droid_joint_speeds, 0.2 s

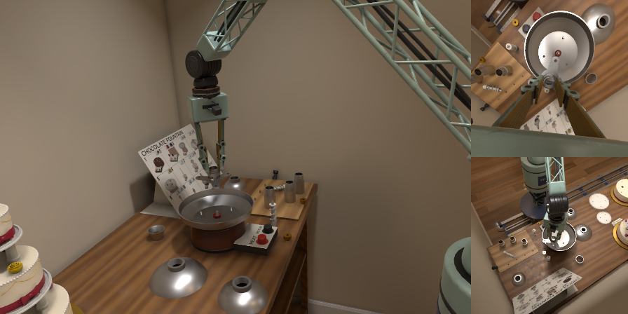R joints 22 39 91 -1 49 28, 805 -323 240, 2 -2 -100, 77 64 0, 35. Torso joints 103. Camera 286 708 665, 37 -87 -33, -93 -36 -7

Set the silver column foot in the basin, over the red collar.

[-0.17, -0.11, 0.43, 0.00, -0.32, 0.17, 0.87, 0.000]
